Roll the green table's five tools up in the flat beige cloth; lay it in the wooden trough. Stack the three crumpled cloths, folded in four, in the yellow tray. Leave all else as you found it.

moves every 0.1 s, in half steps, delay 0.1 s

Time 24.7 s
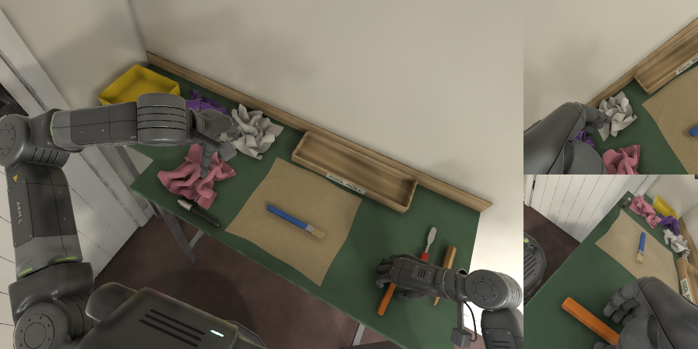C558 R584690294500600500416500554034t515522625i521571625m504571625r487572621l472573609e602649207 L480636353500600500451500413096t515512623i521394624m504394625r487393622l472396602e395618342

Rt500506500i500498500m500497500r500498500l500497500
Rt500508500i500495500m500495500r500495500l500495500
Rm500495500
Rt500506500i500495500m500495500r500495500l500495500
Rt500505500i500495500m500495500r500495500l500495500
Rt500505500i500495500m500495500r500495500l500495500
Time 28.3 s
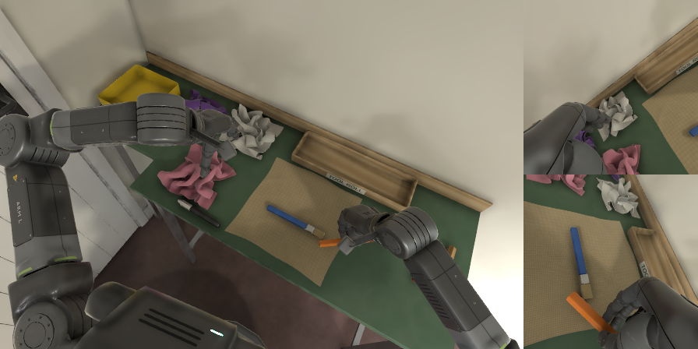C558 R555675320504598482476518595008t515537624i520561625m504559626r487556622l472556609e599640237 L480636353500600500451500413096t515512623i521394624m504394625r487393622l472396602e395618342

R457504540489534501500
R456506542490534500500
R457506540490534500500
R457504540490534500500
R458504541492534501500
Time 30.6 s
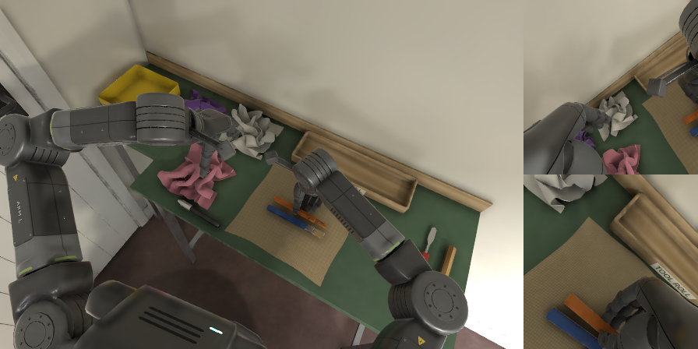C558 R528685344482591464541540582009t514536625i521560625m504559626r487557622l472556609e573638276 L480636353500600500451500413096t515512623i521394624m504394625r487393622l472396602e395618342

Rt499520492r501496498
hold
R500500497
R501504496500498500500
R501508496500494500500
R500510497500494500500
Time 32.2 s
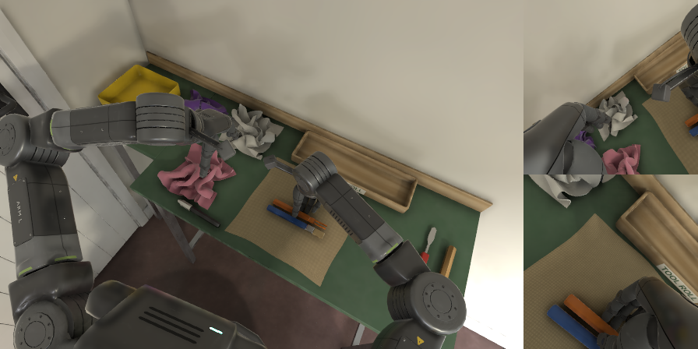C558 R528688344483591463538541583013t515534625i521562626m504561626r487559622l472558609e573639276 L480636353500600500451500413096t515512623i521394624m504394625r487393622l472396602e395618342

Rt500494500i500505500m500505500r500506500l500506500
Rt500495500i500504500m500503500l500508500
Ri500501500
Rt501500500i500498500
hold
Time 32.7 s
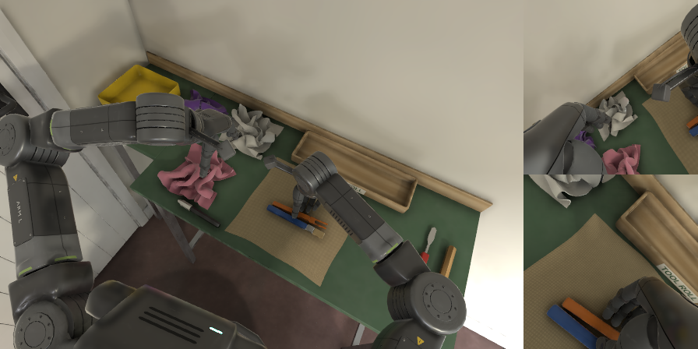C558 R528688344483591463538541583021t514529625i521565626m504565626r487565622l472567609e573639276 L480636353500600500451500413096t515512623i521394624m504394625r487393622l472396602e395618342

hold
R503480500503500500500t500495500i500504500m500504500r500505500l501505500
R507462500504498498500t500492500i500508500m500507500r500508500l501508500
R518450496507490498500m500507500
R530452487508484499500
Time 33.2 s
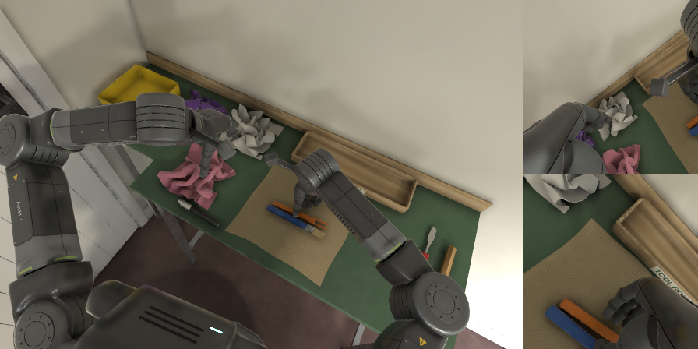C558 R530683344485592465536538585033t515523625i521571626m504571626r487571622l473574609e574637275 L480636353500600500451500413096t515512623i521394624m504394625r487393622l472396602e395618342

R545464477510476500500
R557478468510470500500e550496448
R562488465510466500500e552502442
R562490465510466500500e549504439
R561490466513468500500
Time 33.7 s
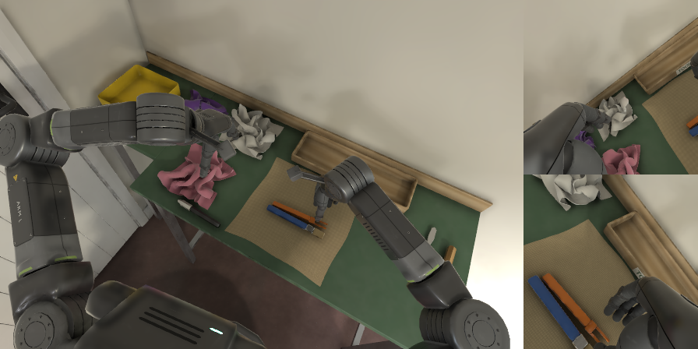C558 R544677338494595471513530594035t515522625i521572626m504572626r487573622l473575609e586636262 L480637353500600500451500413096t515512623i521394624m504394625r487393622l472396602e395618342

R561488466513468500500
R562490465510466500500
R562490465510466500500
R562490465510468500500
R562490465510468500500
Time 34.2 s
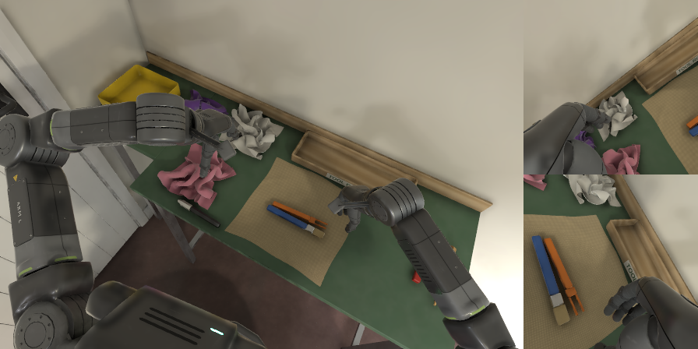C558 R560675330501598480485520597035t515522625i521572626m504572626r487573622l473575609e595639246 L480636353500600500451500413096t515512623i521394624m504394625r487393622l472396602e395618342

R560490465510466500500
R561492466510466500500
R561498466509466502500e515506451
R563502467508466503500
R561504469506466505500
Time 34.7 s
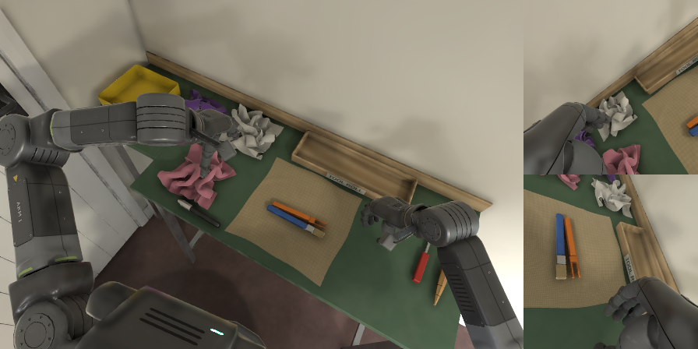C558 R574674323505599488460513591035t515522625i521572626m504572626r487573622l473575609e599641235 L480636353500600500451500413096t515512623i521394624m504394625r487393622l472396602e395618342

R561508469505466504500
R561508469505466504500
R559508469505464504500
R561506469506464505500
R561506469506466505500
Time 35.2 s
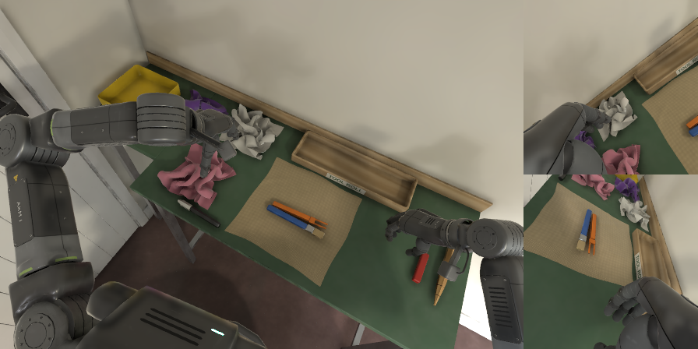C558 R592677315503600495432506573035t515522625i521572626m504572626r487573622l473575609e601645227 L480636353500600500451500413096t515512623i521394624m504394625r487393622l472396602e395618342

R561508469506466505500
R557510471505466504500
R547518475503470502500
R537526481503476502500e496502515
R521530489502484501500
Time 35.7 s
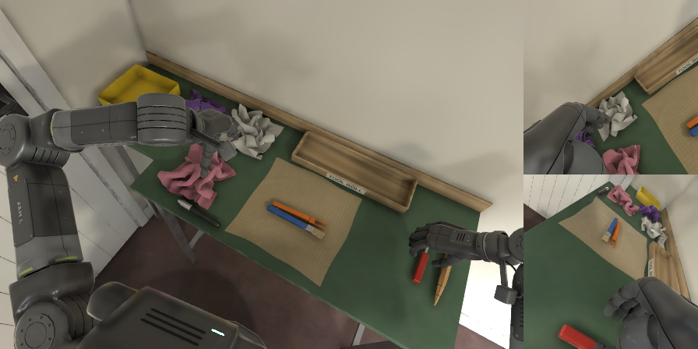C558 R604680309500600500416500555035t515522625i521572626m504572626r487573622l473575609e601646228 L480636353500600500451500413096t515512623i521394624m504394625r487393622l472396602e395618342

R509528494501490498500
R500518497
hold
R498496499500500500500
hold
hold
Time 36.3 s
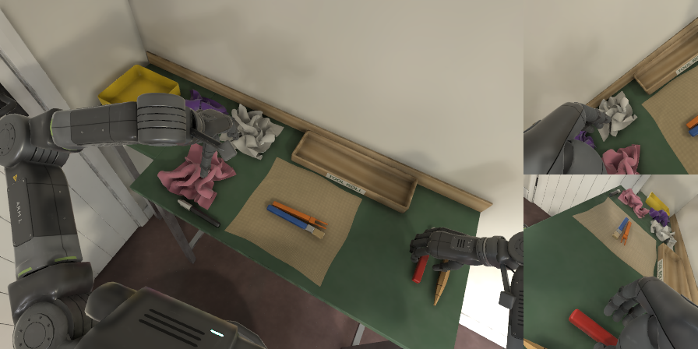C558 R607685308500600500413500549035t515522625i521572626m504572626r487573622l473575609e600647230 L480636353500600500451500413096t515512623i521394624m504394625r487393622l472396602e395618342

R498502499
R498510499
R498518499
R498518499
R498516499
R498510499
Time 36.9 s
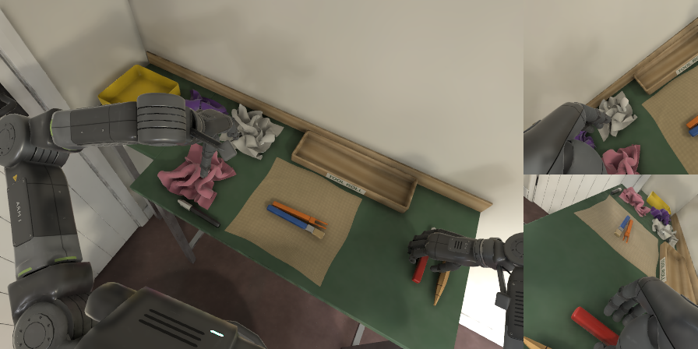C558 R607689308500600500413500549035t515522625i521572626m504572626r487573622l473575609e600649229 L480636353500600500451500413096t515512623i521394624m504394625r487393622l472396602e395618342

R498504499
hold
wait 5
R496498499
hold
hold
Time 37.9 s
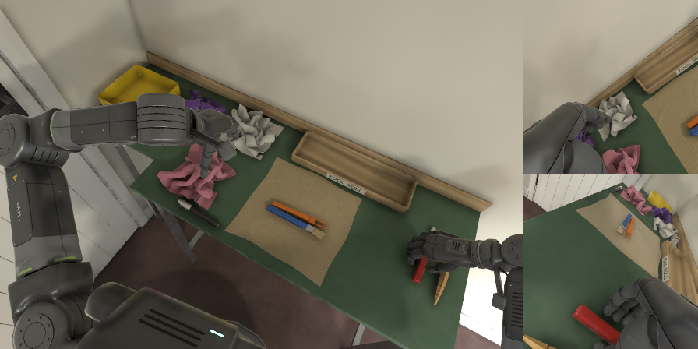C558 R607690308500600500413500549035t515522625i521572626m504572626r487573622l473575609e600650229 L480636353500600500451500413096t515512623i521394624m504394625r487393622l472396602e395618342

R498496499
Rt500505500i500496500m500496500r500497500l500498500
Rt500508500i500494500m500494500r500495500l500496500
Rr500495500
Rt500506500i500494500m500494500r500495500l500496500
Rt500505500i500494500m500494500r500494500l500495500
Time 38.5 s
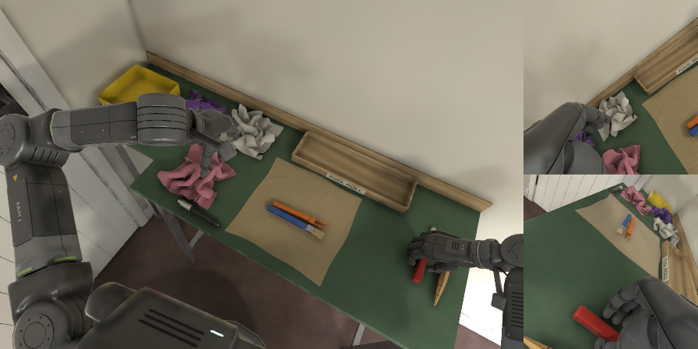C558 R606690308500600500413500549023t515529625i521567626m504567626r487568622l473571609e600650229 L480636353500600500451500413096t515512623i521394624m504394625r487393622l472396602e395618342

Rt500505500i500494500m500494500r500494500
Rt500506500i500494500m500494500r500494500l500495500
Rt500501499i500499499m500494499r500494500l500495500
Rt500507498i499496499m500498499r500493500l500491500
Rt501515495i499493497m500497498l500492500
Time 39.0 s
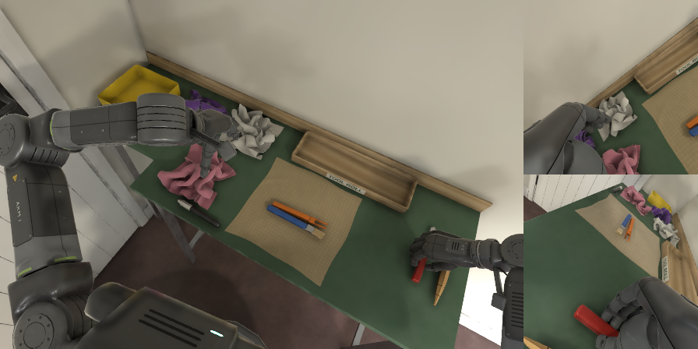C558 R606690308500600500413500549015t515531626i521562626m504560626r487560622l473565609e600649229 L480636353500600500451500413096t515512623i521394624m504394625r487393622l472396602e395618342

Rt502523492i499489497m500497498r500497499
Rt502523492i500488496m501496498r501496498
Rt501522492m501495498
Ri500487496
Rr500497499
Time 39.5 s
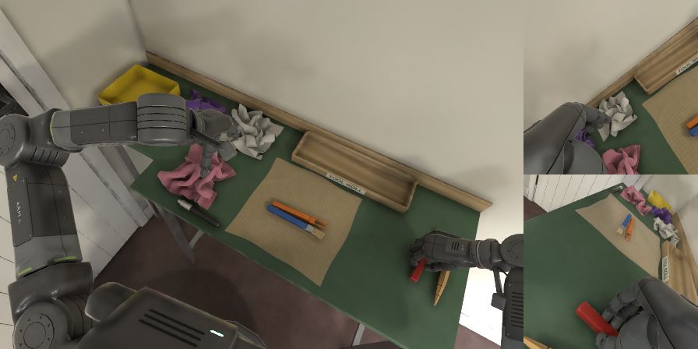C558 R606690308500600500413500549013t516533625i522562626m504560625r488557622l472557609e600650229 L480636353500600500451500413096t515512623i521394624m504394625r487393622l472396602e395618342

hold
hold
R498480499
R496460499500502500500
R488440503500506500500
R477438507500512500500t499521493r501496498
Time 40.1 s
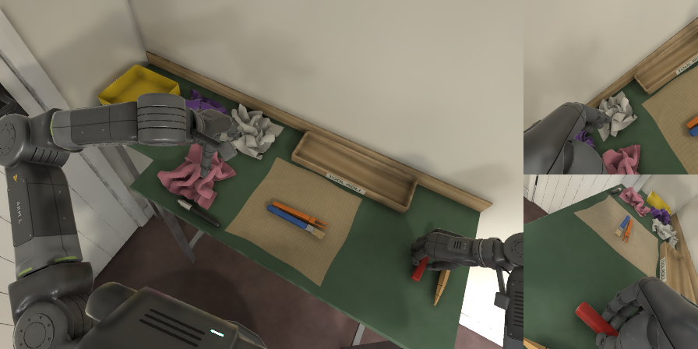C558 R606686308500600500413500550012t516533625i522562626m504560625r487557622l473557609e600647229 L480636353500600500451500413096t515512623i521394624m504394625r487393622l472396602e395618342

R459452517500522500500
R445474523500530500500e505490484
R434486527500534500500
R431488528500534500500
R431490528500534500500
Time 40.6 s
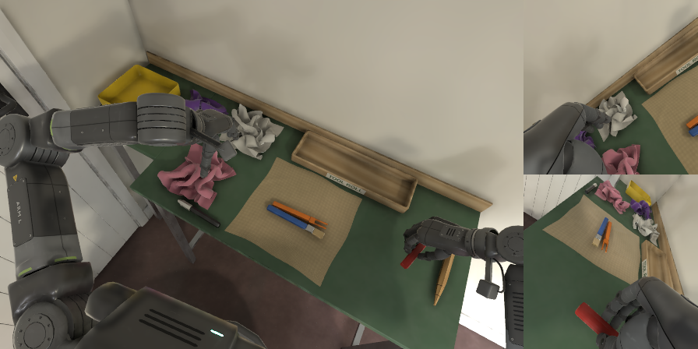C558 R594677314500600500427500568013t516533625i522562626m504560625r488557622l473557609e601645226 L480636353500600500451500413096t515512623i521394624m504394625r487393622l472396602e395618342

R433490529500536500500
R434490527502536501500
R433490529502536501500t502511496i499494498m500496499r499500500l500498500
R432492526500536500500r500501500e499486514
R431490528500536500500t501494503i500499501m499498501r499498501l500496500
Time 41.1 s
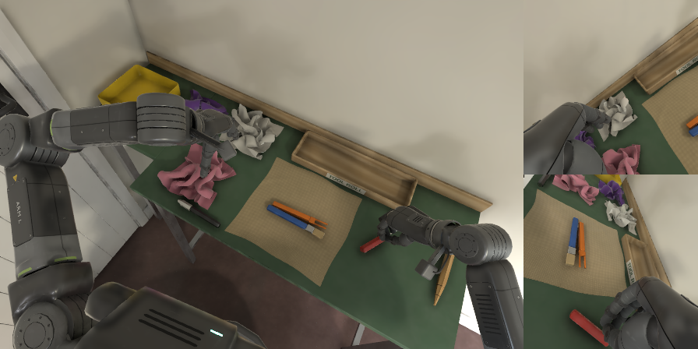C558 R577675321500600500451500587000t515547621i521555624m504555624r488554620l472556609e601644227 L480636353500600500451500413096t515512623i521394624m504394625r487393622l472396602e395618342

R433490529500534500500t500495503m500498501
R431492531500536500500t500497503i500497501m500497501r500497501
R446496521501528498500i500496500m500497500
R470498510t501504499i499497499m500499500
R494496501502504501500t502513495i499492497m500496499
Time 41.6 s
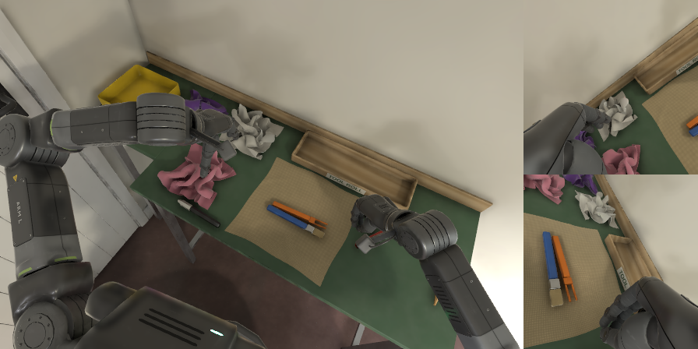C558 R562674328501600500476500597000t514542625i521553626m504552625r488551622l472553609e600642234 L480636353500600500451500413096t515512623i521394624m504394625r487393622l472396602e395618342

R501496498t502518493i499490496m500495498
Rt501507497i500495498m500498499
Rt501502499i500497499
Rt501500500i500499500m501500500
Rt500492502i501511503m500506502r500498498
Rt500477504i502530504m500519504r502488487l504494495
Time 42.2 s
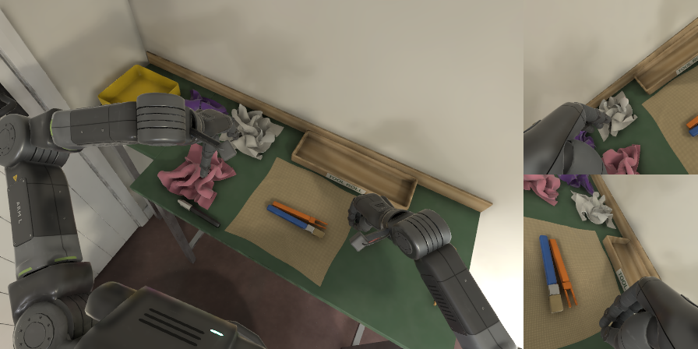C558 R562674328500600500476500597000t514543624i521553626m504551625r488551622l472553609e600642234 L480636353500600500451500413096t515512623i521394624m504394625r487393622l472396602e395618342

Rt497454501i502545500m500538504r503483465l509484479
Rt502460500i501542496m502546499r502489456l508484461
Rt502469497m502533498r500502461l503494460
Rt502482496m502517497l499503473
Rm501508498r500504492l499503487
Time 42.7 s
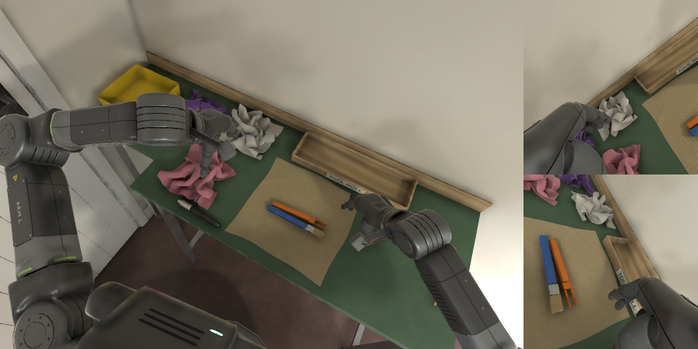C558 R562674328500600500476500597091t516496625i523604625m506600627r490538571l480537568e600642234 L480636353500600500451500413096t515512623i521394624m504394625r487393622l472396602e395618342

Rr500501497l500501496
R501498498t500506501i500495501m500499499l500500497
R505500496500498500500t500513501i500489501m500491499
R510500497500496500500t500515501i500489501m500489500
R515502497500494500500t500512500i501493499m500488500
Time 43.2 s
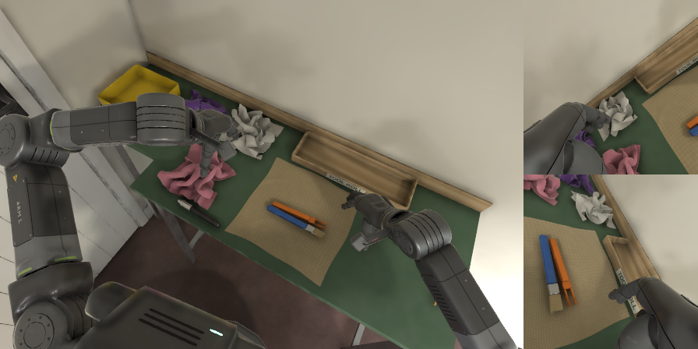C558 R562674328500600500476500597090t515495624i523599626m506602625r490540566l479539560e600642234 L480636353500600500451500413096t515512623i521394624m504394625r487393622l472396602e395618342

R519504495500492500500t500511500i501493499m500488500
R522506494500492500500t500513500i500491499m500488500
R522504494500492500500t500513500i500490500m500488500
R521504496500492500500t500511500i500488500m500488500
R521504496500492500500t500509500i500488500m500488500
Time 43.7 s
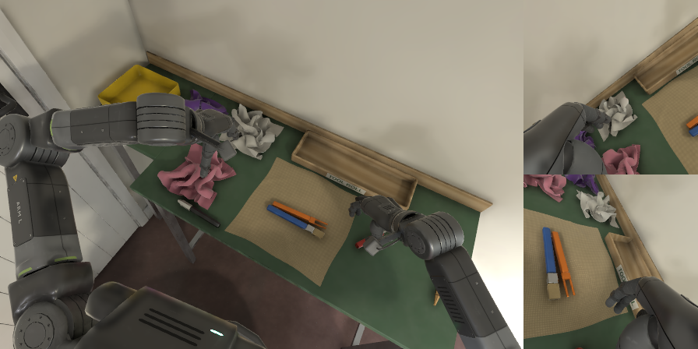C558 R568675327500600500469500595050t515516625i524583625m506581626r490540566l479539560e600643232 L480636353500600500451500413096t515512623i521394624m504394625r487393622l472396602e395618342

R521504496500492500500t500502500i500489500m500495500
R521504496500492500500t500502500i500494500m500495500
R519504495500492500500t500502499i500498499m500498499
R519504495500492500500t499500500i500499500m500499500
R519506495501494498500t500502500i500498500m500498500
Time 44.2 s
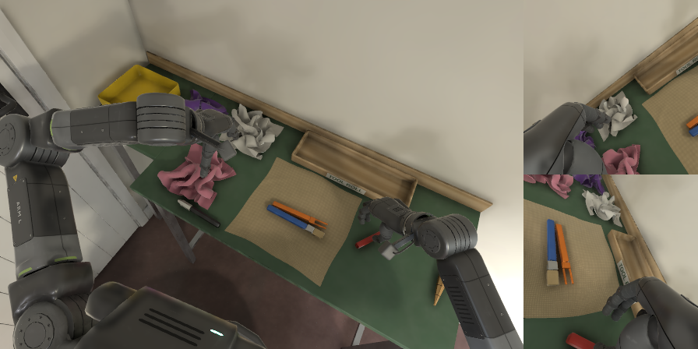C558 R573677326500600500463500593033t515523624i524571625m506571625r490540566l479539560e600645230 L480636353500600500451500413096t515512623i521394624m504394625r487393622l472396602e395618342

R518508496501494498500t500509498i499495499m500496499r500500498l500500498
R515510497500494500500t500501500i499500500m500499500r500500499l501500500
R511510496500494500500i500502500r500500501
R508514496r500500501l500500501
R506514499500498500500
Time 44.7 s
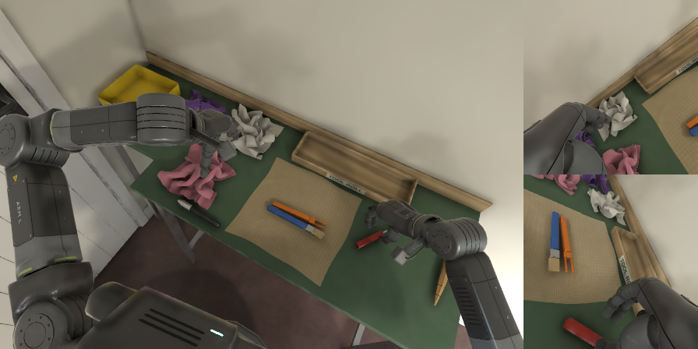C558 R577680326500600500458500591030t515525624i523570625m506570625r490540566l479539559e601646229 L480636353500600500451500413096t515512623i521394624m504394625r487393622l472396602e395618342

R504516498
R501514498500498500500
R500510497
R498506499
hold
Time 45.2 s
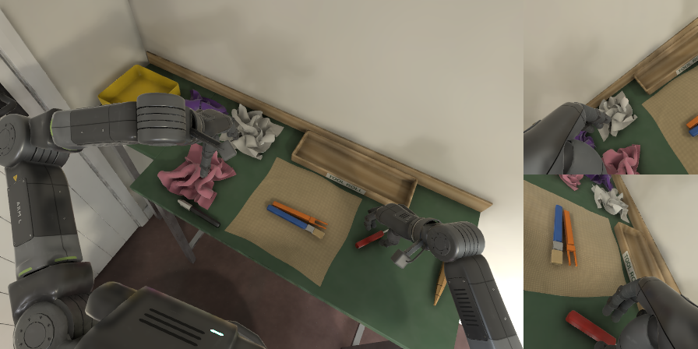C558 R578684326500600500457500590032t515523624i524571625m506570625r490540566l478539560e600648229 L480636353500600500451500413096t515512623i521394624m504394625r487393622l472396602e395618342

hold
hold
R500504500
R502512501
R503520500
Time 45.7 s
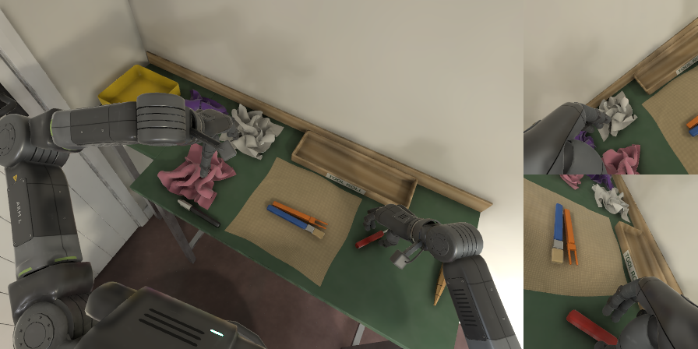C558 R579686326500600500457500590032t515523624i524571625m506570625r490540566l478539560e600648229 L480636353500600500451500413096t515512623i521394624m504394625r487393622l472396602e395618342

R503522500
R503520500
R502514501
hold
R498500499
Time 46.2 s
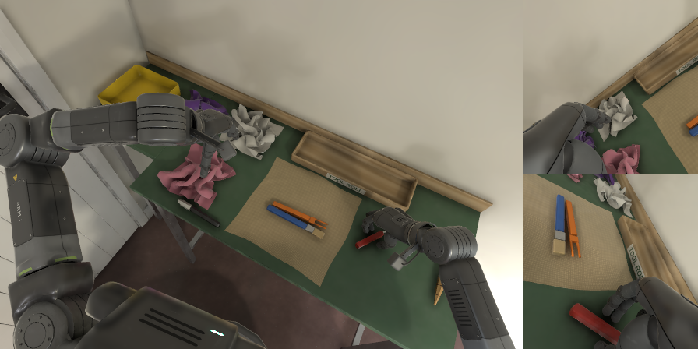C558 R579690326500600500457500590032t515523624i524571625m506570625r490540566l478539560e600650229 L480636353500600500451500413096t515512623i521394624m504394625r487393622l472396602e395618342

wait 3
Rt500506500i500496500m500495500
hold
Ri500496500m500495500
Rt500505500i500496500m500495500
Rt500504500i500496500m500495500
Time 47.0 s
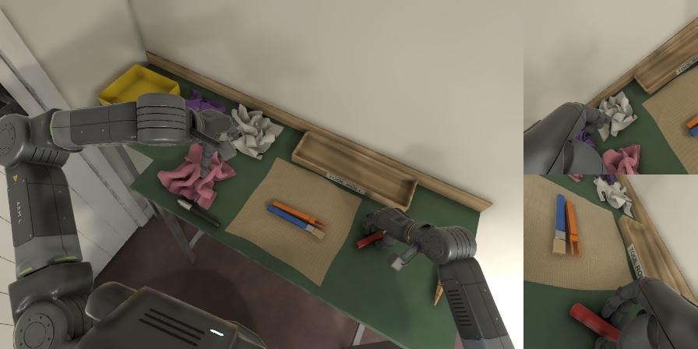C558 R579690326500600500457500590022t515529624i524567625m506565625r490540566l478539560e600650229 L480636353500600500451500413096t515512623i521394624m504394625r487393622l472396602e395618342

Rt500504500i500496500m500495500
Rt500504500i500496500m500495500
Rt500504500i500496500m500495500
Rt500499500i500495500m500500499
Ri500495500m500500499
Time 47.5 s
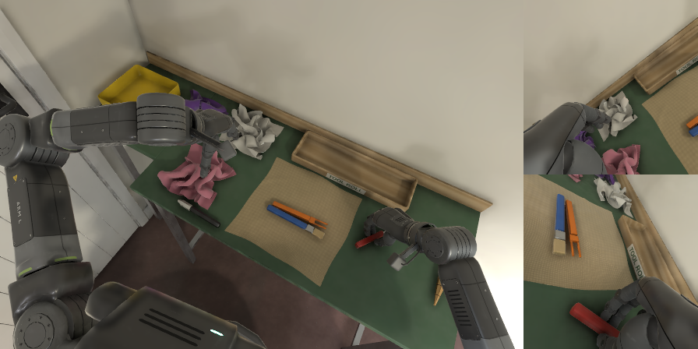C558 R579690326500600500457500590012t515533625i524561625m506559626r490540566l478539560e600650229 L480636353500600500451500413096t515512623i521394624m504394625r487393622l472396602e395618342

Rt500502499i500499500m500498499
Rt501509498i500499499m500496499r500500499
Rt501514496i499498498m500494498r500500497l501500497
Rt501516495i499495498m500493497
Rt501514496r500500497
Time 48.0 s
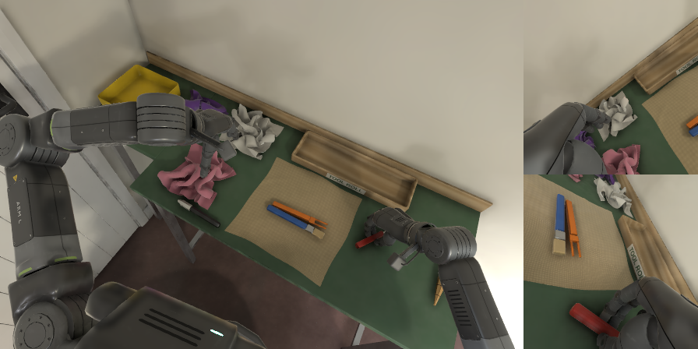C558 R579690326500600500457500590010t515534624i524559625m506559625r490540565l479539559e600650229 L480636353500600500451500413096t515512623i521394624m504394625r487393622l472396602e395618342

Ri499494498r500500497l501500498
Rl501500498
Rr500500497l500500498
Rr500500497l500500498
R498496499
R496482499500502500500m499492497r500501497l500501498e502486501
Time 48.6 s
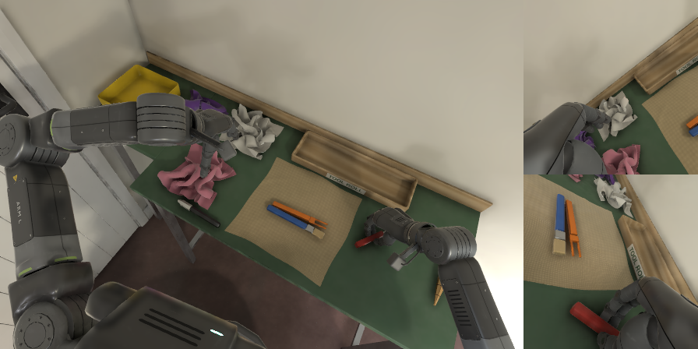C558 R579690326500600500457500590009t515535624i524559625m507559625r490540559l479539554e600650229 L480636353500600500451500413096t515512623i521394624m504394625r487393622l472396602e395618342

R493468500500506500500
R481460505498514499500
R467464510496520499500r499501499l500501499
R454474518496524499500
R449484521496528499500
